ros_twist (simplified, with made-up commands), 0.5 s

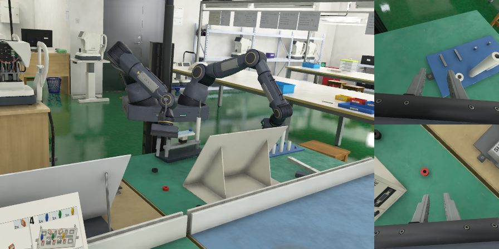R 618 -153 874, 33 -14 -93, -38 -92 1, 26. L 375 470 881, -71 9 -70, 13 99 -1, 40. Base. Camera 1974 -493 1389, -92 30 -26, 29 95 7

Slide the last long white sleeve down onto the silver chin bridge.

right_twist: {linear: {x: 0.000, y: 0.001, z: 0.000}, angular: {x: 0.00, y: 0.00, z: 0.00}}
right_gripper: {position: 0.026}
left_twist: {linear: {x: 0.023, y: 0.185, z: -0.013}, angular: {x: -0.01, y: -0.02, z: -0.36}}
left_gripper: {position: 0.040}
cmd_vel: {linear: {x: 0.000, y: 0.000}, angular: {z: 0.000}}
